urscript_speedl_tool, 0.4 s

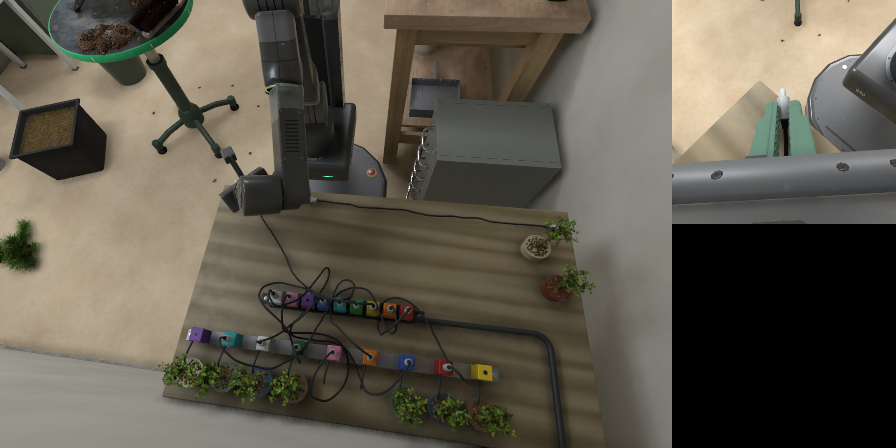R -285 712 431, -45 72 53, 77 0 64, 9. Base. Camera 740, -6 91 41, 100 7 0

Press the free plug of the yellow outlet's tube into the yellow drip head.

speedl(in_tool([0.124, 0.006, -0.146, 0.01, -0.81, 0.51]), a=5)
rq_move(255)
set_base([0.000, 0.000, 0.000])
